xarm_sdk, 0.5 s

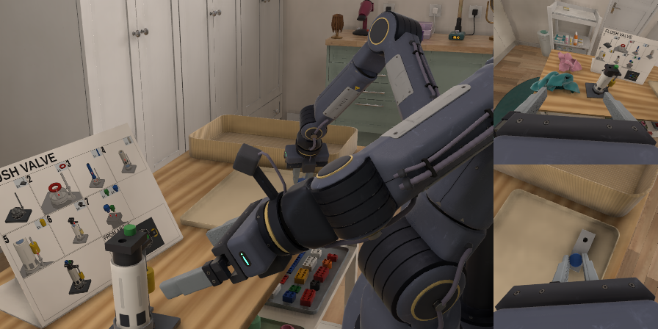R 458 -588 39, 25 -43 -87, -86 -51 0, 24. L 296 356 302, 85 -5 -52, -1 -100 8, 110. Base. Camera -20 947 670, 36 -87 -35, -92 -38 -1
right.set_servo_cartesian([458.5, -588.4, 39.1, 180.0, -30.0, -59.6])
right.set_gripper_position(182)
left.set_servo_cartesian([295.8, 355.9, 301.9, 171.2, -58.1, 7.1])
left.set_gripper_position(850)
base.move(0.0, 0.0, 0.0)

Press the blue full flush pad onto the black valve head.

right.set_servo_cartesian([457.6, -588.9, 79.2, 179.9, -30.1, -59.5])
right.set_gripper_position(105)
left.set_servo_cartesian([295.6, 355.8, 302.0, 171.1, -58.1, 7.2])
base.move(-0.1, 0.0, 0.0)
